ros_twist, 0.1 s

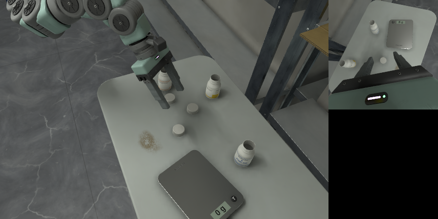R 529 -408 204, 44 -29 -85, -58 -81 -2, 70. Base. Camera 479 -906 759, 3 63 -78, 100 -6 0

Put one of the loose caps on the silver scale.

twist: {linear: {x: 0.048, y: 0.039, z: -0.009}, angular: {x: -0.15, y: -0.18, z: 0.12}}
gripper: {position: 0.070}
cmd_vel: {linear: {x: 0.000, y: 0.000}, angular: {z: 0.00}}
